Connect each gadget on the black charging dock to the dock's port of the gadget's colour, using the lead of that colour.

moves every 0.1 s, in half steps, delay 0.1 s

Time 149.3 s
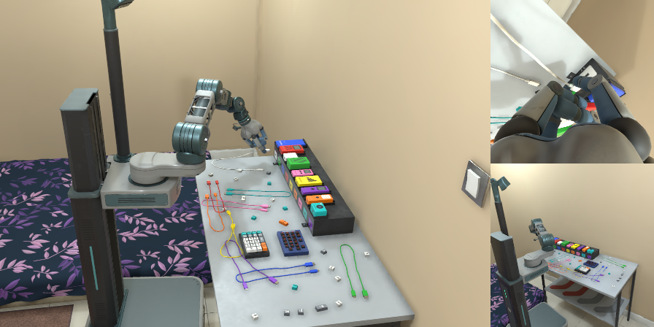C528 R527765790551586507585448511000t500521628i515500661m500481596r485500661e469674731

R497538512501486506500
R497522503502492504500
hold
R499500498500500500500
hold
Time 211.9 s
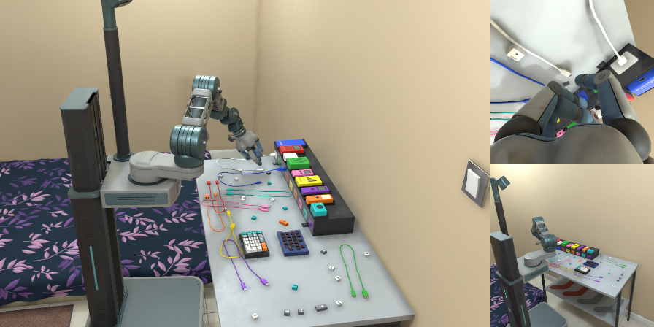C528 R521772767553585503585447504000t500521628i520500657m500481596r480500658e466667720

R499534498501498502500
R500524500
R500518500
R500510500
R500504500
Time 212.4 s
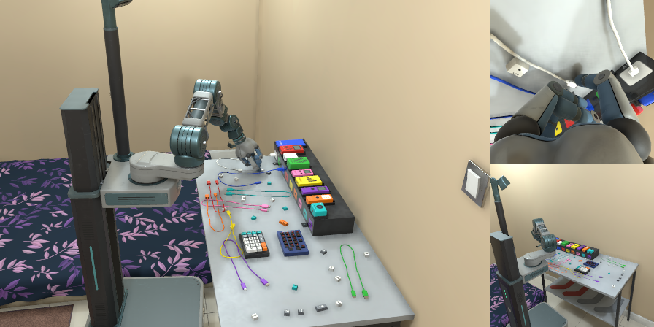C528 R521778767552585504585447505000t500521628i520500657m500481596r480500658e467671722

hold
hold
Ri492500500r509500500
Ri481500490r519500490
Rr519500490
Ri482500489r518500489
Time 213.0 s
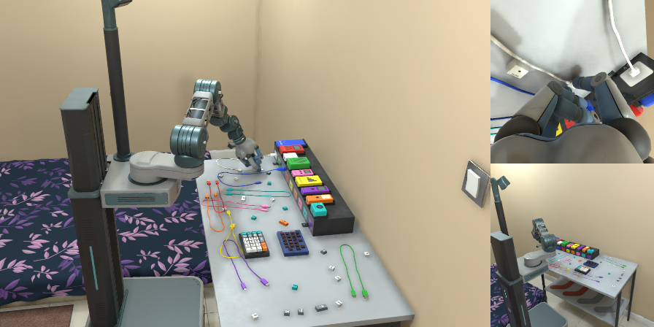C528 R521778767552585504585447505000t500521628i508500653m500481596r493500653e467671722

Ri483500488r517500488
hold
hold
hold
hold
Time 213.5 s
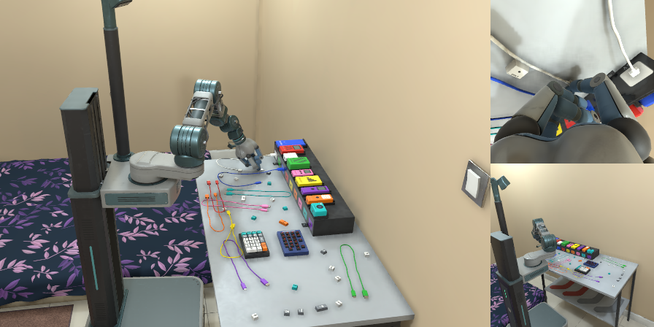C528 R521778767552585504585447505000t500521628i508500652m500481596r493500653e467671722

hold
R498480501
R494460501e490480483
R484444503499498498500e481470473
R473436503500498496500
R462424508500498496500
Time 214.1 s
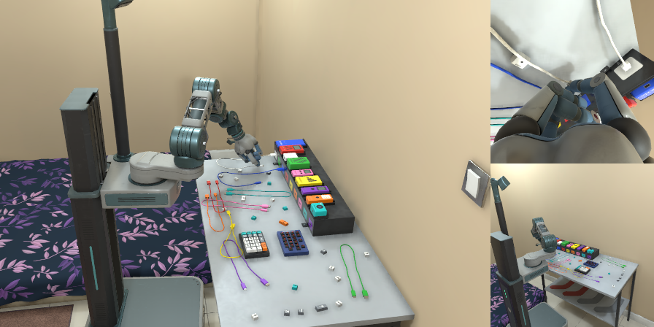C528 R519769767553585504584447506000t500521628i508500652m500481596r493500653e463665718

R456416509
R459408506500498496500
R472412495500496496500
R512434473498494496500
R553464452499492498500
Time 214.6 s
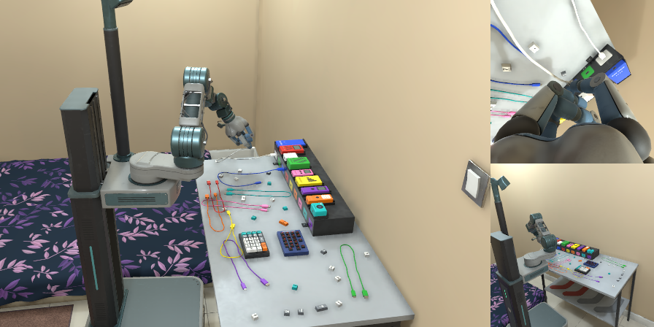C528 R510747768556582507582443508000t500521628i508500652m500481596r493500653e457652709

R578496445499492503500
R585520451500494504500
R581540466499496507500
R569548478498496510500
R552542488498498510500
